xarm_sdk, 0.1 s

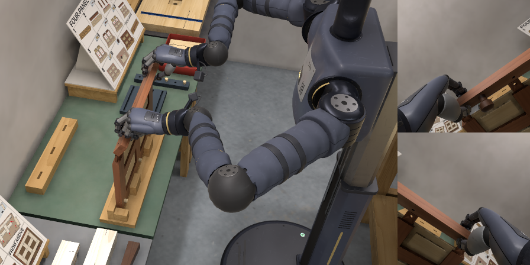R 563 -114 1129, 55 -5 -84, 83 -7 55, 14, tips 14 30 124, 23 60 125, 6 59 126, -10 43 56, -22 42 51. L 585 144 1128, 55 -5 -84, -83 7 -55, 14, tips 15 -31 125, 24 -60 125, 6 -60 125, -10 -43 56, -22 -42 51. Camera 353 1106 2125, 3 -71 -71, -99 -9 5
right.set_servo_cartesian([563.2, -113.6, 1129.4, 146.6, 0.1, 85.0])
right.set_gripper_position(124)
right.move_thumb(14.4, 30.4, 124.5)
right.move_index(23.2, 59.5, 125.0)
right.move_middle(6.5, 59.4, 126.0)
right.move_ring(-10.2, 42.8, 55.5)
right.move_little(-22.0, 42.0, 50.9)
left.set_servo_cartesian([585.4, 143.9, 1128.1, -146.8, -0.1, -95.1])
left.set_gripper_position(127)
left.move_thumb(14.8, -30.8, 124.9)
left.move_index(23.7, -59.8, 125.4)
left.move_middle(6.1, -60.5, 125.4)
left.move_ring(-9.9, -43.4, 55.7)
left.move_little(-21.7, -41.8, 50.9)

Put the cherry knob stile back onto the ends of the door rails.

right.set_servo_cartesian([563.3, -113.6, 1124.2, 146.9, 0.3, 85.0])
right.set_gripper_position(3)
right.move_thumb(15.1, 47.2, 119.5)
right.move_index(22.5, 52.4, 123.2)
right.move_middle(6.1, 51.4, 122.8)
right.move_ring(-10.5, 42.3, 56.1)
right.move_little(-21.6, 42.0, 50.9)
left.set_servo_cartesian([585.1, 144.8, 1122.9, -146.9, -0.2, -95.1])
left.set_gripper_position(0)
left.move_thumb(16.1, -46.5, 119.8)
left.move_index(21.9, -49.3, 121.4)
left.move_middle(6.2, -56.2, 123.7)
left.move_ring(-10.0, -43.7, 55.5)
left.move_little(-21.3, -41.8, 50.9)
